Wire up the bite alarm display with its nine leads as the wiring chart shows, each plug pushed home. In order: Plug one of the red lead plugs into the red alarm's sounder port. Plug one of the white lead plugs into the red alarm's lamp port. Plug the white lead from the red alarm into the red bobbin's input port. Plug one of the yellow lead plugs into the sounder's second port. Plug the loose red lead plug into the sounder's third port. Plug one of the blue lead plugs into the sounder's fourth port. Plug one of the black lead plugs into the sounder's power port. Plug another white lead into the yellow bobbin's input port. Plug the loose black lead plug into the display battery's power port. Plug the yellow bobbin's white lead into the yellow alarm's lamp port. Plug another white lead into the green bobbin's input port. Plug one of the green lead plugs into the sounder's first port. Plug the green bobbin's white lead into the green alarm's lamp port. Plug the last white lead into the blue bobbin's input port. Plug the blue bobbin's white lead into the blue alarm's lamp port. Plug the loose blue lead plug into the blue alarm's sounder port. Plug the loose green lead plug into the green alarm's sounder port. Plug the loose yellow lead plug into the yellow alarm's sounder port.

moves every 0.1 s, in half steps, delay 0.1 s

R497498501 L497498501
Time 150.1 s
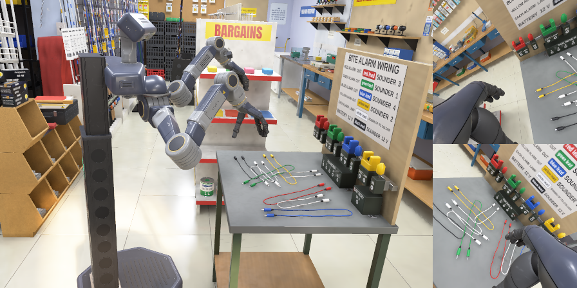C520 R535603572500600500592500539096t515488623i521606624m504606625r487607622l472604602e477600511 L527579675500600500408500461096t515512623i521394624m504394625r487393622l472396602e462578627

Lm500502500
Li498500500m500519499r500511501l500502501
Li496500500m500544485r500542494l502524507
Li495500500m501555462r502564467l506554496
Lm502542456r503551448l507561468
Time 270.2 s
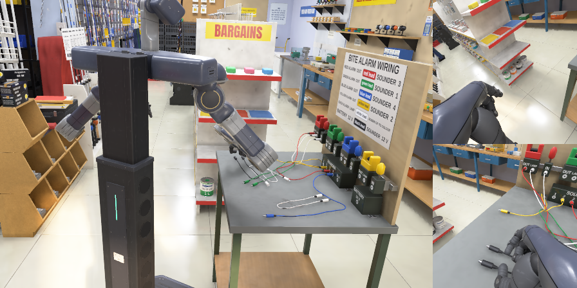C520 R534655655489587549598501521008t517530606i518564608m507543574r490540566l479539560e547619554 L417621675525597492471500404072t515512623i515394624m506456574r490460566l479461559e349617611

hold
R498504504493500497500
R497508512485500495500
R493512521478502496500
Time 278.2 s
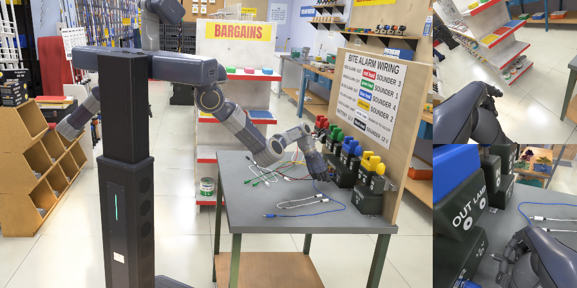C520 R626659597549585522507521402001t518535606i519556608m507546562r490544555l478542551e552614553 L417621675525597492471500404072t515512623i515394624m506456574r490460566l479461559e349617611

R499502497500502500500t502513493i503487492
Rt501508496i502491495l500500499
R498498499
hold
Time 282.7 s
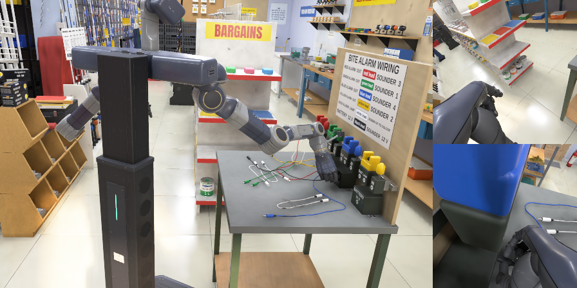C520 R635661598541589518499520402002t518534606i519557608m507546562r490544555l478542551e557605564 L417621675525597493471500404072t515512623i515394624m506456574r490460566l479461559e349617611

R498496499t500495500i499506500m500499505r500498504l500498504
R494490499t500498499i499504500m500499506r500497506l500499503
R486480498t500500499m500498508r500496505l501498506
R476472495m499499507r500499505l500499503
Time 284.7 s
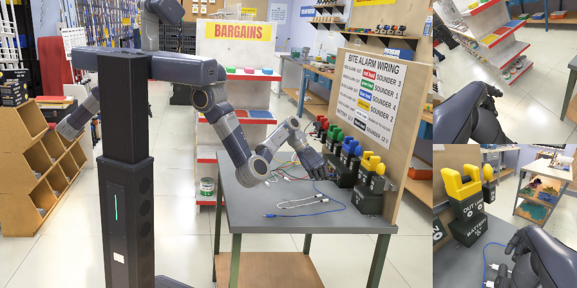C520 R609641562546587516527504404009t518530606i518564608m506543574r490540566l479539560e533621520 L417621675525597492471500404072t515512623i515394624m506456574r490460566l479461559e349617611

R493542486500496496500e416564553
R496530489499496497500e404574592
R491524487e424550582
R492514489497502501500e464522539
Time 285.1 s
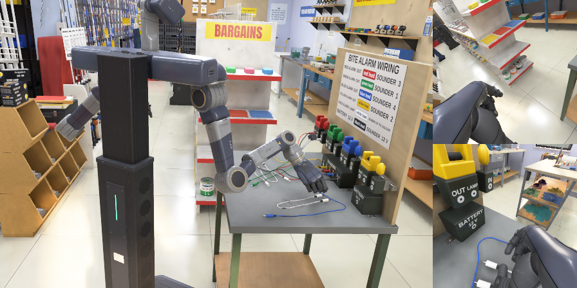C520 R607653558547586517533501405009t518530606i518564608m506543574r490540566l479539560e515633529 L417621675525597493471500404072t515512623i515394624m506456574r490460566l479461559e349617611

hold
hold
hold
hold
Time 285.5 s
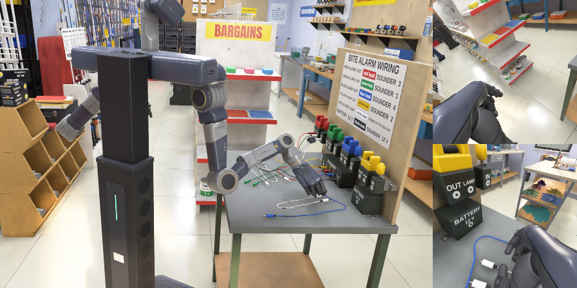C520 R606655557547587516532500405009t518530606i518564608m506543574r490540566l479539560e511635534 L417621675525597492471500404072t515512623i515394624m506456574r490460566l479461559e349617611

R506508501e501502507
R516520503e504502515
R526534506e509502519
R531540505e510502520
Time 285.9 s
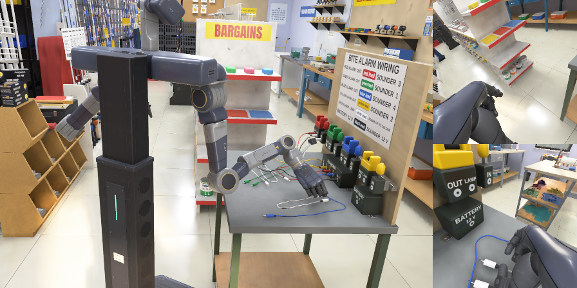C520 R608657557547587516532500405009t518530606i518564608m506543574r490540566l479539560e511636536 L417621675525597492471500404072t515512623i515394624m506456574r490460566l479461559e349617611

R520536505e505502518
R508528502e497504512
R503518499e495502506
R498514499
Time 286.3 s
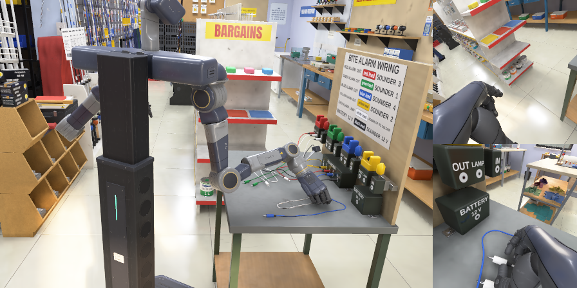C520 R613665558547587516532500405009t518530606i518564608m506543574r490540566l479539560e512636539 L417621675525597492471500404072t515512623i515394624m506456574r490460566l479461559e349617611

R499514502
Rt498504500i500496500
Ri500495500
Rt498504500
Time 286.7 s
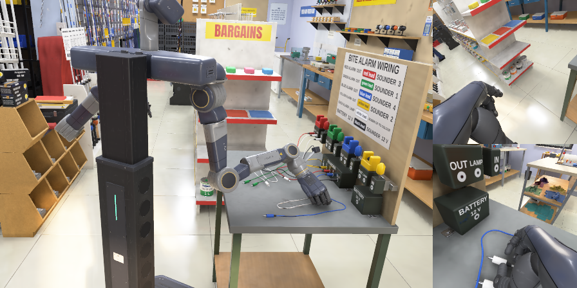C520 R613665558548586517532501405007t519531606i518563608m506543574r490540566l479539560e512636540 L417621675525597493471500404072t515512623i515394624m506456574r490460566l479461559e349617611

Rt498503501i500495500
R500512500i501495500
Rt498497501i500499500
Rt499499499i501498498m500500499r500500499l500501499
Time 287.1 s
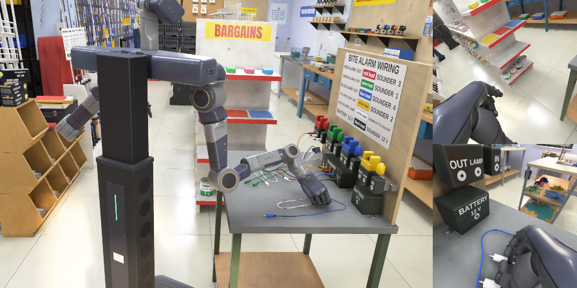C520 R613666558547586517532501405000t519536606i518559609m506543574r490540566l479539560e512636540 L417621675525597492471500404072t515512623i515394624m506456574r490460566l479461559e349617611

Rt499500498i501497497m500500497r500500497l501500497
hold
Rt498502499i500496498m500500497r500500497l501501497
Rt499502500i500496499m500500497r500500497l501500497
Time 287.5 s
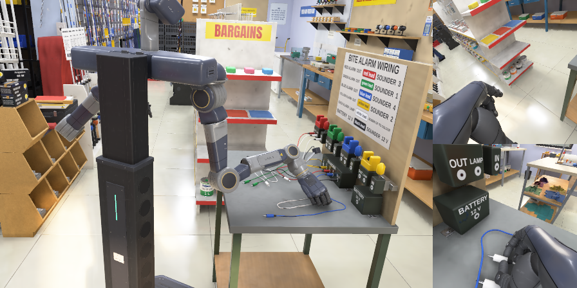C520 R613666558547586517532501405001t519535605i519558607m506543572r490540564l479539557e512636540 L417621675525597493471500404072t515512623i515394624m506456574r490460566l479461559e349617611

R496500503m500500497r500500497l500500498
R496492503m500500497r500500497l500500498
R499482502t499504498m500500497r500500497l500501498
R501472498t499503498i500498499r500501498
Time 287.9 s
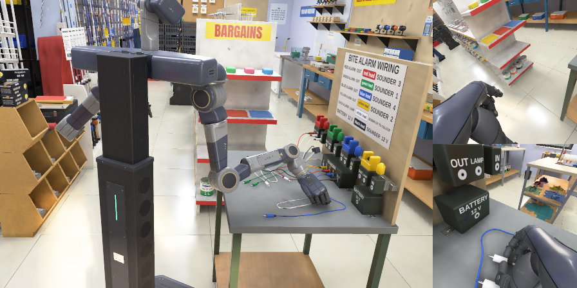C520 R613666559547587516532501405001t519534606i518557608m506543568r490540561l479539554e512636540 L417621675525597492471500404072t515512623i515394624m506456574r490460566l479461559e349617611

R499468497m500501499l500501500
R499468497t500503499m500501501r500501501
R499480497l500500501
hold
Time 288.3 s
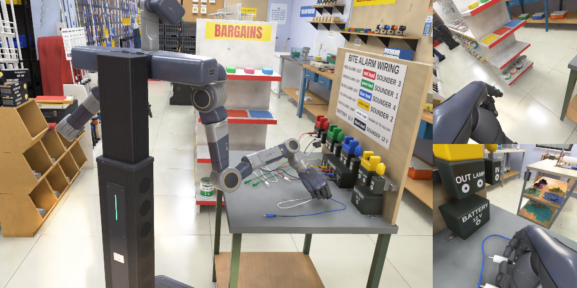C520 R613659558547587516532500405001t518535606i518557608m506544566r490541559l479540553e514636539 L417621675525597493471500404072t515512623i515394624m506456574r490460566l479461559e349617611

hold
hold
R498498499
R499492497500502500500t501505497i501495498m500500501l500500501
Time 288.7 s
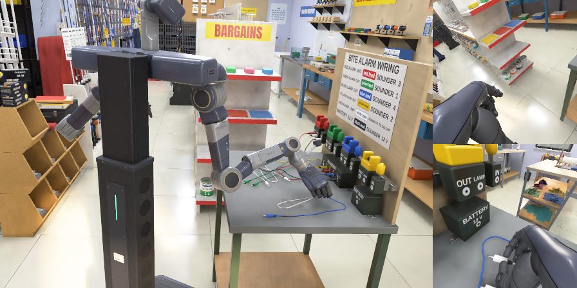C520 R613659558547587516532500405001t518535606i518557608m506544567r490541560l479540554e514636539 L417621675525597492471500404072t515512623i515394624m506456574r490460566l479461559e349617611

R502484496t501508496i501493497m500500499r500500499l501500500
R504468491503502499500t501510495i502491496m500500498r499501498l500501498
R507450485506506501500i502491495m500500497
R508432482505508503500i502490495m500500497r500501498e544482481
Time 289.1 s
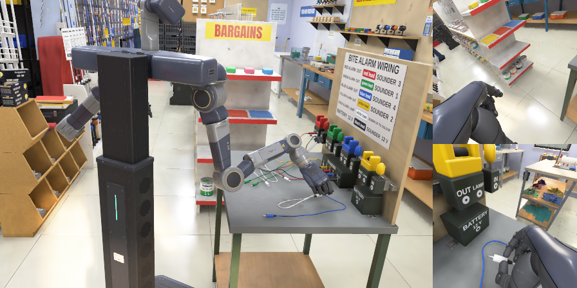C520 R614653557548586516530501405001t519535606i519557609m506544566r490542559l478541553e516635539 L417621675525597492471500404072t515512623i515394624m506456574r490460566l479461559e349617611

R510420478505508503500m500501498r500501498l500501498e554476479
R511418472507508503500e552474482
R511426467508510502500t501510495e549472485
R514440456510512502500m500500499
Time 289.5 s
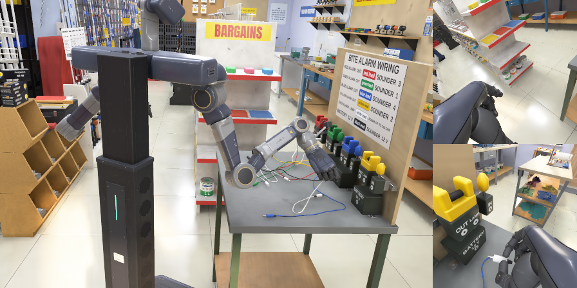C520 R616636552547586517523507403001t519535606i519557609m506545563r490543557l478542551e526630535 L417621675525597492471500404072t515512623i515394624m506456574r490460566l479461559e349617611

R515460443512512503500r500500499
R521484432510514502500
R529506429511514501500
R536518437511512501500
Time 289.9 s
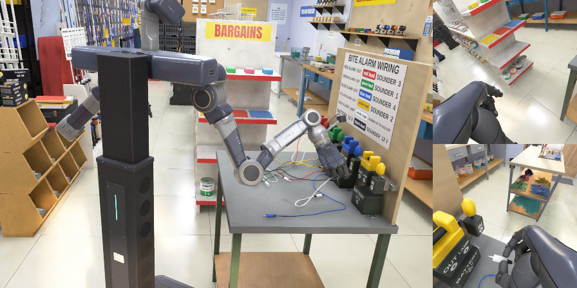C520 R621630540547586519513515402001t519535606i519557609m506545562r490543556l478542551e533626531 L417621675525597492471500404072t515512623i515394624m506456574r490460566l479461559e349617611

R537524449506510501500t502511494i502489493e510488487
R532524464504508500500t502513493i502488492e510490489
R524518478t502515491i502486490
R512510488501502498500t501516490i501484489
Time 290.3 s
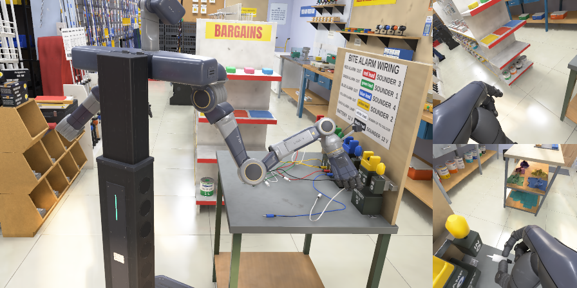C520 R629635530548585521506520402000t520536606i521557609m506545562r490543556l478542551e535624529 L417621675525597493471500404072t515512623i515394624m506456574r490460566l479461559e349617611

Rt501512493i501487492r500501499
Rt501509495i501490494
hold
hold
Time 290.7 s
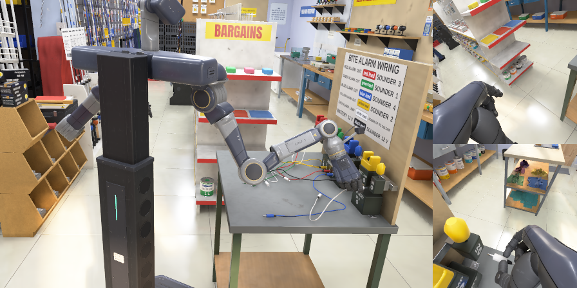C520 R630636529549585521506520402001t519536606i518557609m506545562r490543555l478542551e535623529 L417621675525597492471500404072t515512623i515394624m506456574r490460566l479461559e349617611

R504496500502500501500
R509494500501500503500
R512494499
R513496500
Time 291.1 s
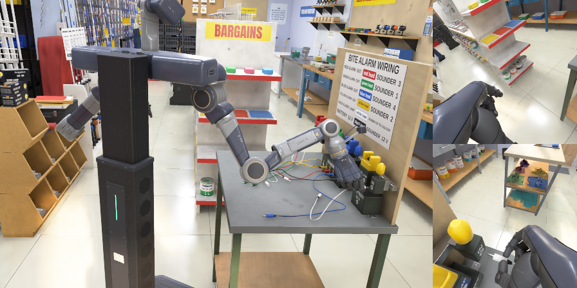C520 R631635529548585521506521402001t519536606i518557609m506545562r490544555l478542551e537622529 L417621675525597492471500404072t515512623i515394624m506456574r490460566l479461559e349617611

R513496500
R512498499
R507498499500500500500
R504498500
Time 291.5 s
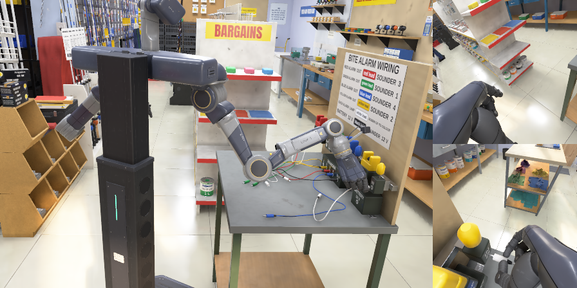C520 R634635529548585521506521402001t519536606i518557609m506545562r490544555l478542551e539620529 L417621675525597492471500404072t515512623i515394624m506456574r490460566l479461559e349617611

hold
Rt501512494i502488493r500500501
Rt502514492i503487491
Rt502515491i504485490
Rt502518489i504482488
R503498499t503520487i505481486
